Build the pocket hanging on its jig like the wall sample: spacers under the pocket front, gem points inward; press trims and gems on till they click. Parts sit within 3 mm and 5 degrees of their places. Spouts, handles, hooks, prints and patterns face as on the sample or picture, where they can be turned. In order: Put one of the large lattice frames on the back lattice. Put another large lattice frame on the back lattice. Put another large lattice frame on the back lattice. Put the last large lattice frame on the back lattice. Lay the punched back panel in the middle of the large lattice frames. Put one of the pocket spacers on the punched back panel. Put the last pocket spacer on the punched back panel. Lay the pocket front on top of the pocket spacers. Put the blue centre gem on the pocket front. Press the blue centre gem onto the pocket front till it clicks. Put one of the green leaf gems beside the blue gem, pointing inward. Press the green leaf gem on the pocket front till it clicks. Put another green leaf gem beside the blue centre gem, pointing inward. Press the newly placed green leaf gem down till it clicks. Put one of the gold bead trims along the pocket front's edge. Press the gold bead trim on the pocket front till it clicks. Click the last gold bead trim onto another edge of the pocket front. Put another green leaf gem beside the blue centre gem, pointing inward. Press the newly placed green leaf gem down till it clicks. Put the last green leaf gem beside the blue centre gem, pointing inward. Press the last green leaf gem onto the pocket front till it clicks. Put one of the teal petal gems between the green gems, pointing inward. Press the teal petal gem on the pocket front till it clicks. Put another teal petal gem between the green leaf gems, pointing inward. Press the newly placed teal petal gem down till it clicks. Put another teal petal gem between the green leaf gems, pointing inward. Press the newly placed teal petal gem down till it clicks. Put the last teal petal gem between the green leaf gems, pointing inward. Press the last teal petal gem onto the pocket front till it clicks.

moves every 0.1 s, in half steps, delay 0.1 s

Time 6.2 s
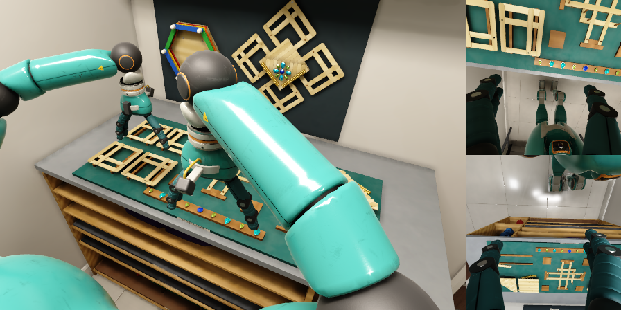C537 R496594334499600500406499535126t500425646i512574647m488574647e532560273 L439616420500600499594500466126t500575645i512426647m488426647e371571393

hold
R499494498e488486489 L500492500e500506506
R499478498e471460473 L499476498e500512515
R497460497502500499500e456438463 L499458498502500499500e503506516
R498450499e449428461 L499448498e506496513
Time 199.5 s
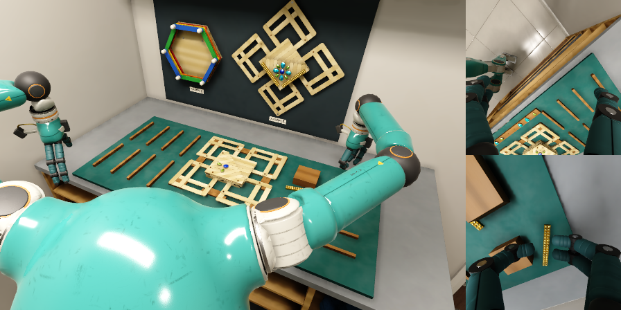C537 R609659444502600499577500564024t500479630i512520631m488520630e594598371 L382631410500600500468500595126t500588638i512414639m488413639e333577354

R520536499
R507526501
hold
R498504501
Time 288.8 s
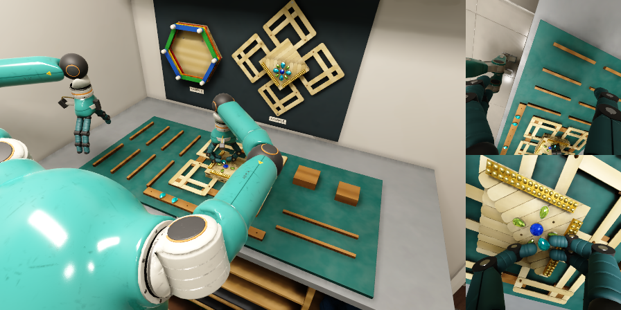C537 R496666457501600499400501498016t500482630i512515631m488516631e524611388 L391632446500600500509500600126t500588638i512414639m488413639e323576415

R497496500499500504500
R494496500499500507500
R493498499501500508500
R490498499501500508500
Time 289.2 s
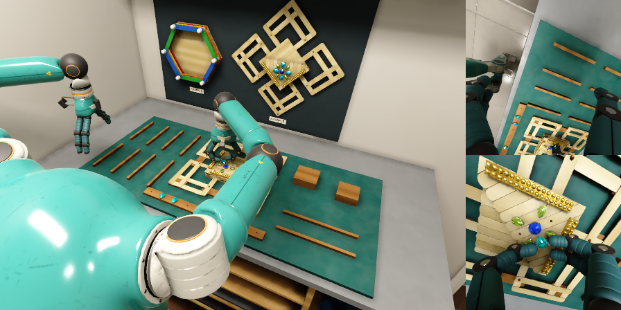C537 R495665457497600498400497498015t500483629i512515631m488516630e524610388 L391632446500600500509500600126t500588638i512414639m488413639e323576415

R490498502499500510500
R490500502499500510500
R489502501499500510500
R492504501501500508500
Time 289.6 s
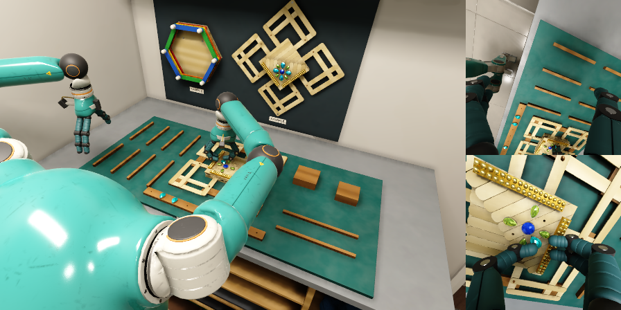C537 R492665457490599498401490498015t500483629i512515631m488516630e524611388 L391632446500600500509500600126t500588638i512414639m488413639e323576415

R494508500
R500512500
R500514500t500500501
R500516500
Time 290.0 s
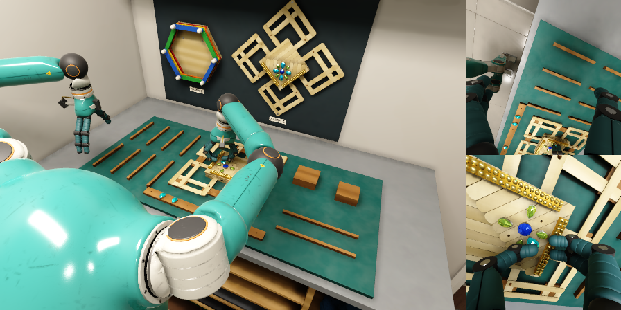C537 R491666457487599499401487498014t500484628i512515631m488516630e524613388 L391631446500600500509500600126t500588638i512414639m488413639e323576415

R498520499499500502500t500498503
R497524500
R496526499t500496505
R496530499t500495506
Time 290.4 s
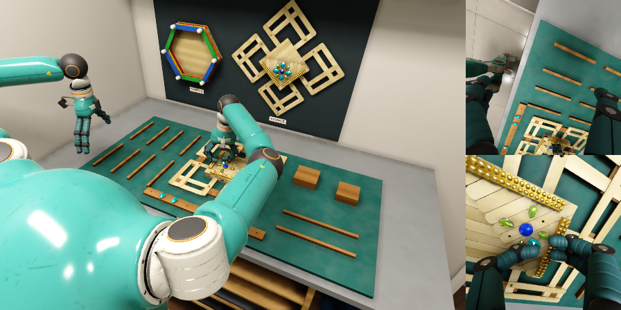C537 R492667457487599499401487498012t500486625i512515631m488516630e524613388 L391631446500600500509500600126t500588638i512414639m488413639e323576415

R496534499t500494507
R496536499t500494508
R500502503500500500500t500493510
Rt500492511m500500501
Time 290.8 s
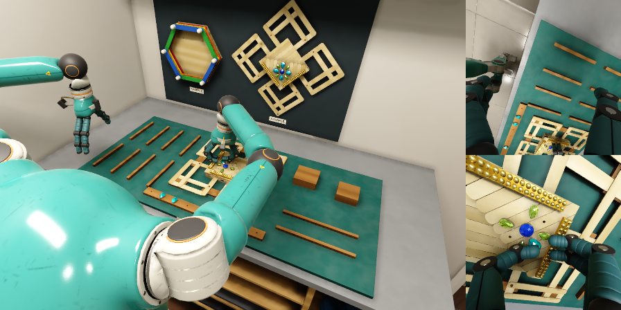C537 R492667457488599500401488498012t500486625i512515631m488516630e524613388 L390632445500600500509500600126t500588638i512414639m488413639e323576415

Rt500492509 L500500503
Rt500492507
Rt500492506
Rt500492506
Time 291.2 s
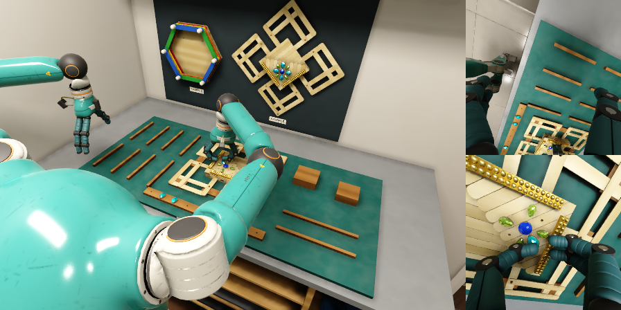C537 R492666458488599500401488498014t500484630i512515631m488516631e524613388 L390632446500600500509500600126t500588638i512414639m488413639e323576415

hold
R503506500t500492505
R503496500t500490505i500502500m500501500
R496484489497506500500t500490504
R485474471498514499500t500492502
R461478446500524497500t500501497
